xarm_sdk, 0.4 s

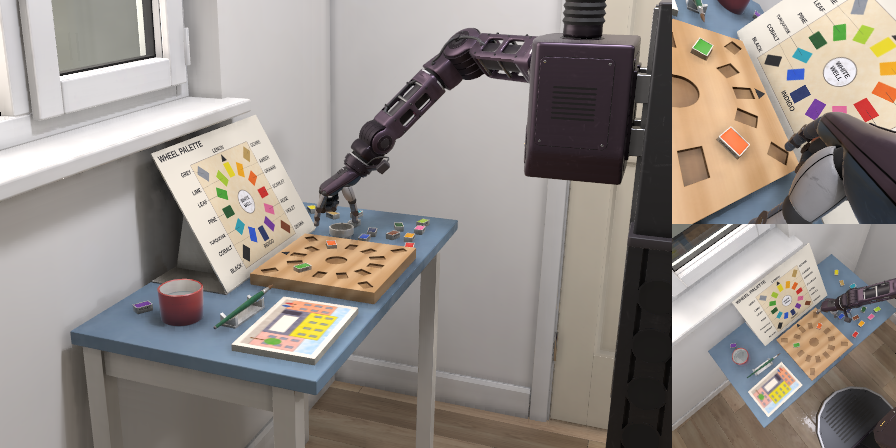R 558 -182 67, -1 0 -100, 82 57 0, 50, tips 13 -3 104, 13 82 105, 5 37 62, -8 34 55, -18 33 50. Base. Camera -98 1393 623, 36 -88 -31, -92 -38 -1
arm.set_servo_cartesian([557.7, -182.5, 67.1, -179.8, -0.3, 124.8])
arm.set_gripper_position(527)
arm.move_thumb(12.5, -3.3, 104.3)
arm.move_index(12.6, 81.7, 105.2)
arm.move_middle(4.9, 36.8, 62.1)
arm.move_ring(-8.2, 33.9, 55.5)
arm.move_little(-18.0, 32.6, 50.1)
base.move(0.0, 0.0, 0.0)

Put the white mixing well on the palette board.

arm.set_servo_cartesian([572.5, -245.2, 72.3, -179.9, 0.0, 133.7])
arm.move_thumb(12.5, -3.2, 104.4)
arm.move_index(12.7, 82.0, 105.6)
arm.move_middle(4.9, 36.8, 62.2)
arm.move_ring(-8.2, 34.0, 55.0)
arm.move_little(-17.3, 32.7, 49.6)
base.move(0.0, 0.1, 0.0)
